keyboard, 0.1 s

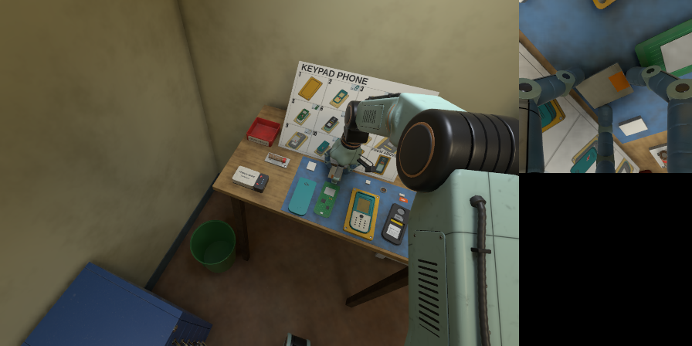R 265 672 482, 0 100 1, -99 0 -12, 50, tips 0 -34 147, 29 17 147, -29 16 147. Base. Camera 693, 0 82 58, 100 0 0

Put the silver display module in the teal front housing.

> x23 thumb 0 4 0 index -3 -2 0 middle 3 -2 0
